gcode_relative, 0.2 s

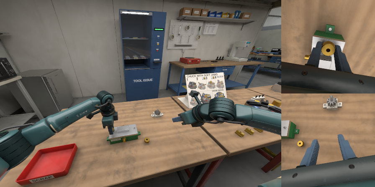R 436 -286 170, 65 15 -74, 22 -98 0, 44. L 523 64 74, -1 0 -100, 100 -4 -1, 28. Base. Camera 118 -19 506, 87 -19 -46, -21 -98 0

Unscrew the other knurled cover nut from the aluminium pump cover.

T2 G91 G1 X0.0 Y-0.1 Z0.0 A0.3 B-0.2 C-23.5 S43.3
